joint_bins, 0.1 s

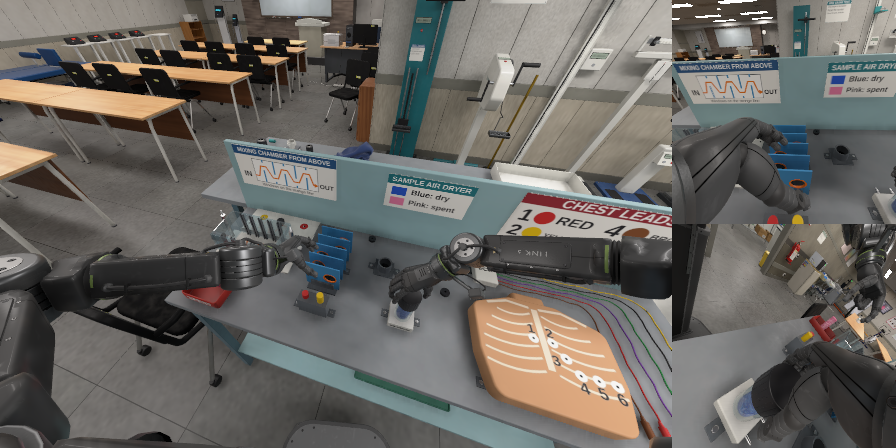R joints 93 50 -127 100 -49 38 100, 436 -168 130, 1 0 -100, -15 99 0, 73, tips 10 -4 104, 18 82 105, 4 83 106, -11 81 102, -23 82 89. L joints 69 58 -91 132 24 -53 116, 462 86 236, 11 -60 -80, -98 -17 0, 64, tips 12 -1 105, 20 -78 106, 5 -78 105, -9 -34 55, -18 -32 50. Torso joints 841. Base. Camera 135 6 693, 70 5 -71, 7 -100 0

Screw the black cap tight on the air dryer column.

131 129 128 130 128 129 130 229 128 128 128 128 128 128 128 128 128 128 128 128 128 128 128 128 128 128 128 128 128 128 203 128 128 128 128 128 128 128 128 128 128 128 128 128 128 128 128 128 128 128
